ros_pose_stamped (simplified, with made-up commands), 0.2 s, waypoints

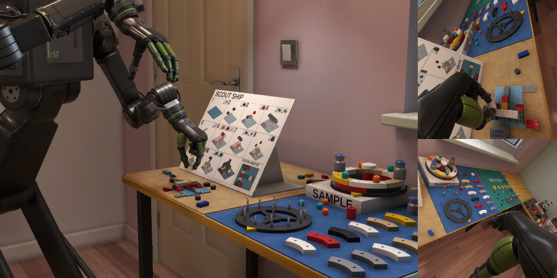R 492 -166 347, 0 0 -100, 100 0 0, 96, tips 15 -12 123, 21 106 124, 4 106 125, -13 107 122, -28 104 102. L 453 106 74, -4 0 -100, -100 4 4, 3, tips 15 -35 124, 16 -60 125, 7 -45 62, -10 -43 56, -22 -42 51. Base. Camera 1139 -1252 416, -41 89 -17, 91 42 -1
right_pose: {position: {x: 0.4924, y: -0.1661, z: 0.3466}, orientation: {x: -0.707, y: -0.707, z: 0.000, w: 0.001}}
right_gripper: {position: 0.0960}
right_thumb: {thumb_x: 0.0150, thumb_y: -0.0120, thumb_z: 0.1231}
right_index: {index_x: 0.0211, index_y: 0.1056, index_z: 0.1242}
right_middle: {middle_x: 0.0040, middle_y: 0.1063, middle_z: 0.1253}
right_ring: {ring_x: -0.0125, ring_y: 0.1067, ring_z: 0.1216}
right_little: {little_x: -0.0282, little_y: 0.1044, little_z: 0.1022}
left_pose: {position: {x: 0.4527, y: 0.1064, z: 0.0736}, orientation: {x: 0.694, y: -0.720, z: -0.013, w: 0.012}}
left_gripper: {position: 0.0032}
left_thumb: {thumb_x: 0.0152, thumb_y: -0.0345, thumb_z: 0.1236}
left_index: {index_x: 0.0157, index_y: -0.0603, index_z: 0.1247}
left_middle: {middle_x: 0.0069, middle_y: -0.0450, middle_z: 0.0623}
left_ring: {ring_x: -0.0101, ring_y: -0.0428, ring_z: 0.0555}
left_little: {little_x: -0.0221, little_y: -0.0420, little_z: 0.0507}
base: {forward: 0.0000, left: 0.0000, turn_left: 0.000}

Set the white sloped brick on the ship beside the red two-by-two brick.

right_pose: {position: {x: 0.4924, y: -0.1661, z: 0.3466}, orientation: {x: -0.707, y: -0.707, z: 0.001, w: 0.002}}
left_pose: {position: {x: 0.4603, y: 0.1009, z: 0.0719}, orientation: {x: 0.751, y: -0.660, z: -0.012, w: 0.014}}
left_gripper: {position: 0.0000}
left_thumb: {thumb_x: 0.0163, thumb_y: -0.0456, thumb_z: 0.1203}
left_index: {index_x: 0.0174, index_y: -0.0491, index_z: 0.1211}
left_middle: {middle_x: 0.0069, middle_y: -0.0451, middle_z: 0.0623}
left_ring: {ring_x: -0.0103, ring_y: -0.0426, ring_z: 0.0556}
left_little: {little_x: -0.0215, little_y: -0.0416, little_z: 0.0508}
